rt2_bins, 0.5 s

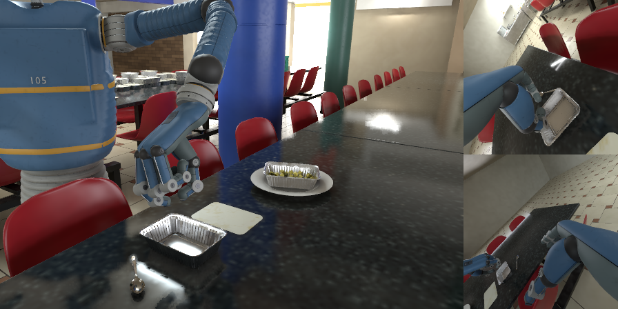R 656 -53 1016, 12 87 -48, 96 -22 -16, 154, tips 26 -17 196, 37 167 199, 7 168 200, -22 168 194. L 815 450 880, 25 17 -95, -53 85 1, 8, tips 30 -50 176, 32 -97 178, 11 -70 119, -18 -65 106. Camera 1534 434 1228, -93 18 -31, 19 98 0

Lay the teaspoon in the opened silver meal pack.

0 128 127 128 128 128 128 0 128 128 128 128 128 128 128 128 128 128 128 128 175 70 118 109 140 99 243 128 128 128 128 128 128 128 128 128 128 128 128
